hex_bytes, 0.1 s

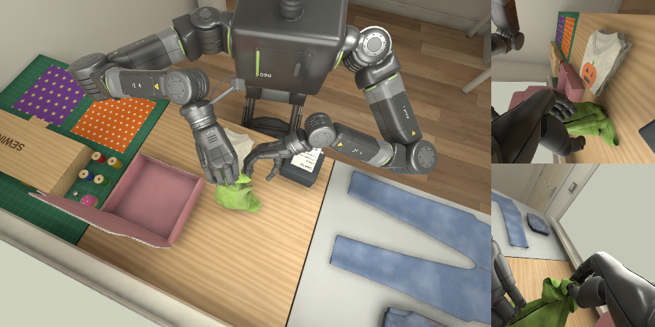R -41 515 177, 13 95 -29, 41 -32 -85, 0, tips 14 47 121, 17 60 126, 3 57 125, -13 51 122, -28 54 109. L 38 652 224, -27 76 -59, 92 2 -40, 43, tips 15 -18 124, 21 -76 126, 4 -76 126, -12 -76 122, -28 -79 110. Base. Camera 779, -1 93 37, 100 1 0

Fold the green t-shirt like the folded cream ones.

7FC7FB7FE800800800FFF8008008008008008008008008008008008008008008008097E480680E7FB81A833800800800800800800800800800800800800800800800800800800
